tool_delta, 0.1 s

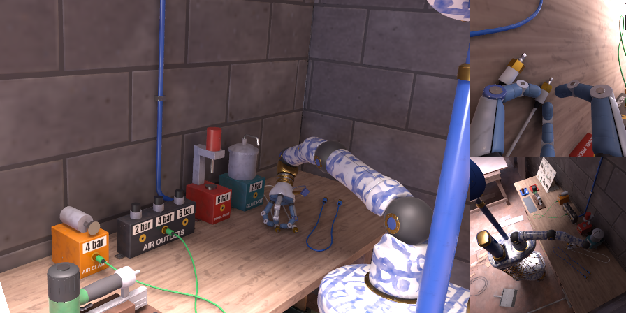R 180 677 1549, -17 75 -64, -93 -33 -14, 26, tips 0 -21 133, 18 10 133, -18 10 133. Base. Camera 693, 2 28 96, 100 -6 0

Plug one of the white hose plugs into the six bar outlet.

R496498505500500500499t500501500i500500500m500500500 B500500500
